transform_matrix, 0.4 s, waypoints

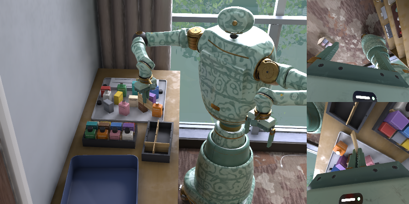R 417 -251 158, 1 0 -100, 100 -4 1, 3. L 284 357 217, 0 0 -100, 0 -100 0, 110. Base. Camera 1517 1092 1352, -53 -62 -57, -76 65 0
right matrix: 0.041 0.999 0.005 0.417 0.999 -0.041 -0.005 -0.251 -0.005 0.005 -1.000 0.158; gripper: 0.003
left matrix: 1.000 0.001 -0.001 0.284 0.001 -1.000 0.001 0.357 -0.001 -0.001 -1.000 0.217; gripper: 0.110
base: 0.000 0.000 0.000

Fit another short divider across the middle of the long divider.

right matrix: -0.392 0.920 0.006 0.438 0.920 0.392 0.000 -0.186 -0.002 0.005 -1.000 0.159; gripper: 0.000
left matrix: 1.000 0.001 0.000 0.284 0.001 -1.000 0.000 0.357 0.000 0.000 -1.000 0.217
